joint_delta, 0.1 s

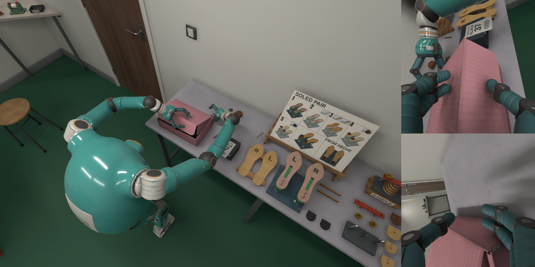R joints 69 30 -11 46 -94 73 -70, 693 -133 90, 29 79 -54, -18 -51 -84, 39, tips 0 -28 145, 12 27 146, -12 28 147. L joints 69 39 -43 116 -123 62 -113, 485 -73 180, 36 -71 -60, -87 -1 -50, 54, tips 0 36 145, 12 -34 147, -12 -35 147. Torso joints 450. Base. Camera -90 -584 1213, 45 31 -84, 55 -83 -2

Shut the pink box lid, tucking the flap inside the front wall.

R499500500502499499504501t500500500i500500500m500500499 L494498495490469478486495t500496499i500500500m500500500
